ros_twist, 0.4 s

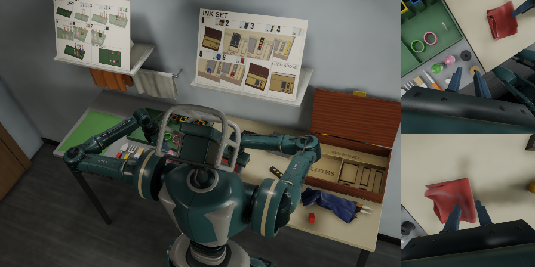R 376 53 50, 1 11 -99, -13 -98 -11, 35. L 316 347 181, 14 -22 -97, -70 -71 6, 28. Base. Camera -568 -419 1512, 56 36 -75, 39 -91 -15

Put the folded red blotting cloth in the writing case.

right_twist: {linear: {x: -0.003, y: -0.020, z: -0.022}, angular: {x: 0.03, y: 0.00, z: 0.02}}
right_gripper: {position: 0.035}
left_twist: {linear: {x: 0.000, y: 0.000, z: 0.000}, angular: {x: 0.00, y: 0.00, z: 0.00}}
left_gripper: {position: 0.028}
cmd_vel: {linear: {x: 0.000, y: 0.000}, angular: {z: 0.000}}
